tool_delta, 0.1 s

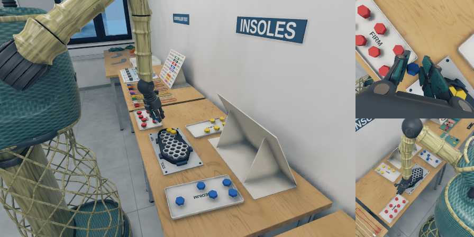R -140 563 1083, 16 93 32, 81 6 -58, 32. Base. Camera 641, -2 47 88, 100 4 0

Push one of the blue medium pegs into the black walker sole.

R535507511494518504486 B500500500
